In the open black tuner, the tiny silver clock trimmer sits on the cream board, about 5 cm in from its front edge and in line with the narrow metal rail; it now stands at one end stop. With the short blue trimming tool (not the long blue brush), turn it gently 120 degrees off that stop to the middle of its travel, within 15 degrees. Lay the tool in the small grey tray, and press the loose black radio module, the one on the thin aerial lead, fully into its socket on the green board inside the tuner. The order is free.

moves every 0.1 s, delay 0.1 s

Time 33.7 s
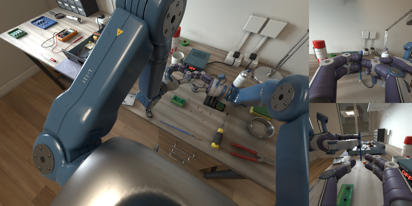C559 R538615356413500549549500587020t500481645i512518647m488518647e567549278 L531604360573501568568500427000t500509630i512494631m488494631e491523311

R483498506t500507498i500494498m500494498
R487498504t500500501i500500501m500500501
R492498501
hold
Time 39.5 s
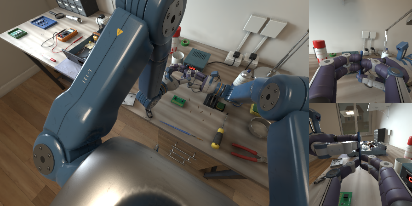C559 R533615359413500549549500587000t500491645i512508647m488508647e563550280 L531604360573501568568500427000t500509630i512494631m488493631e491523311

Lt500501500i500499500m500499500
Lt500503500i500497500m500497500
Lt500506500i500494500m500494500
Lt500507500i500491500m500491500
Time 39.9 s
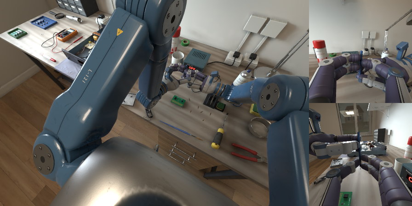C559 R533615359413500549549500587000t500491645i512508647m488508647e563550280 L531604360573501568568500427002t500511630i512492631m488492631e491523311

hold
hold
hold
hold
L500500498500501500500
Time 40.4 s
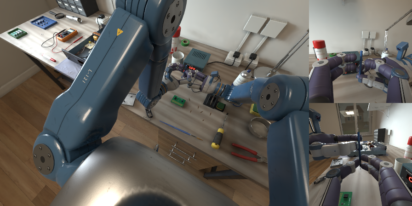C559 R533615359413500549549500587000t500491645i512508647m488508647e563550280 L531604360573501568568500427016t500517630i512484631m488484631e491523311

L500500499500507500500
L500499499500515500500
L498499500500519500500
L497499501500520500500
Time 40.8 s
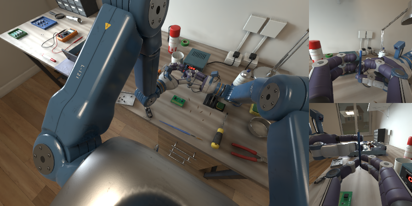C559 R533615359413500549549500587000t500491645i512508647m488508647e562550280 L532604360582501557557500418017t500518630i512484631m488484631e473523323

L497498500500521500500
L498498499501521500500
L498498500500520500500
L498499501500520500500
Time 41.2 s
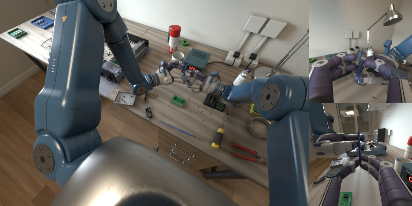C559 R533615359413500549549500587000t500491645i512508647m488508647e563550280 L532604360594500535535500406017t500518630i512484631m488484631e454525330

L498499501500520500500
L498499500500520501500
L498499500500519501500
L498499500500519500500
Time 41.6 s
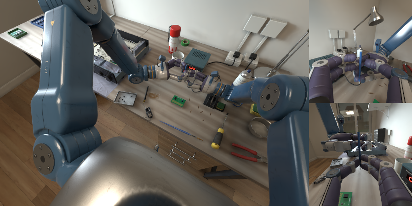C559 R533615359413500549549500587000t500491645i512508647m488508647e563550280 L532604360600500507507500400017t500518630i512484631m488484631e446529332

L499499500500520500500
L499499499500520500500
L499499499500520500500
L499499499500519500500
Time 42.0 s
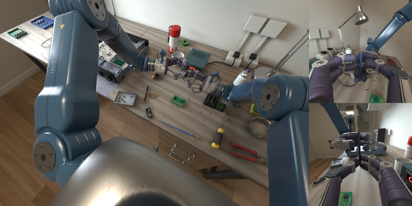C559 R533615359413500549549500587000t500491645i512508647m488508647e563550280 L532604360598500478478500402017t500518630i512484631m488484631e449533334

L500498499500519500500
L500498499500519500500
L500499499500519500500
L500499499500519500500
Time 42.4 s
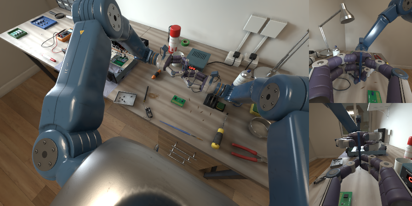C559 R533615359413500549549500587000t500491645i512508647m488508647e563550280 L532604359587500451451499413017t500518630i512484631m488484631e458540337

L499498499500518500500
L499498498500518500500
L499498497500511499500
hold
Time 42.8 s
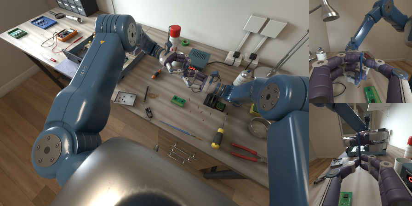C559 R533615359413500549549500587000t500491645i512508647m488508647e563550280 L532604359570500429429499430017t500518630i512484631m488484631e467551338

hold
L498499498500499500500
hold
hold
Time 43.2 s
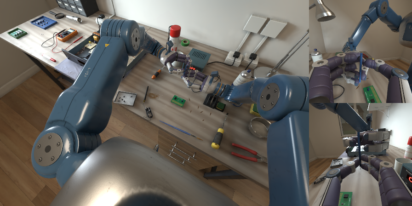C559 R533615359413500549549500587000t500491645i512508647m488508647e563550280 L532603359568500427427500432017t500518630i512484631m488484631e468553338

hold
hold
R498498498501496500500 L497498498
R498498499501492500500
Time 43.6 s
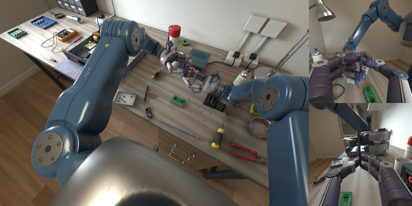C559 R533615359413500549549500587000t500491645i512508647m488508647e563550280 L532604359568500427427499432017t500518630i512484631m488484631e468553338

R499499499500490500500
R499498498499491500500 L498499498
R499498497500494500500
hold
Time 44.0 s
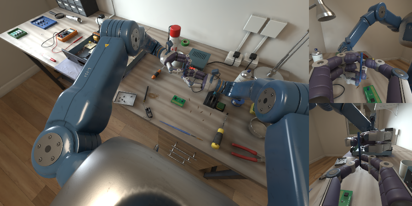C559 R533615359407500538538500593000t500491645i512508647m488508647e565556280 L532604359568500427427499432017t500518630i512484631m488484631e468553338

hold
hold
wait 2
Lt500494499i500506499m500506499
hold
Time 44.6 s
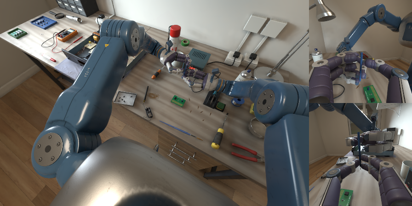C559 R533615359407500536536500593000t500491645i512508647m488508647e565557280 L532604359568500427427499432017t500518630i512484631m488484631e468553338

Lt500495500m500505500
Lt500497500i500505500m500505500
Lt500497500i500505500m500505500
Lt500497500i500505500m500505500
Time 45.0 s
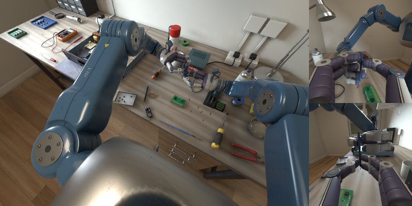C559 R533615359407500536536500593000t500491645i512508647m488508647e565556280 L532604359568500427427499432005t500512630i512490630m488490631e468553338

Lt500496500i500504500m500504500
Lt500498500m500503500
Lt500498497i500502498m500502498
Lt500495496i500504497m500504497
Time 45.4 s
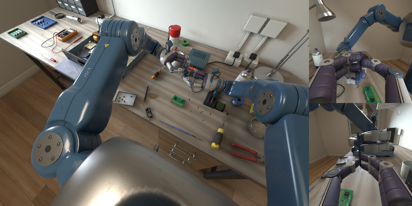C559 R533615359407500536536500593000t500491645i512508647m488508647e565557280 L532604359568500427427499432000t500510631i512494631m488494631e468553338

Lt500493494i500506496m500505496
Li500505497
Lt500492495i500506497m500506497
hold
hold
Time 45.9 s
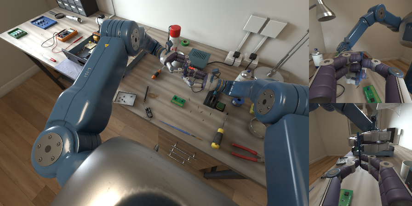C559 R533615359407500536536500593000t500491645i512508647m488508647e565557280 L532604359568500427427499432000t500510630i512494631m488494631e468553338

Lt500496497i500503498m500503498
Lt500500499i500500499m500500499
Lt500502500i500498500m500498500
Lt500505500i500495500m500495500
Lt500507500i500492500m500492500
Lt500504500
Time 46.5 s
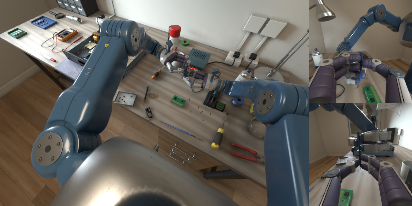C559 R533615359407500536536500593000t500491645i512508647m488508647e565557280 L532604359568500427427499432003t500512630i512492630m488492630e468553338

hold
hold
hold
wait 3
L498499497503500503500
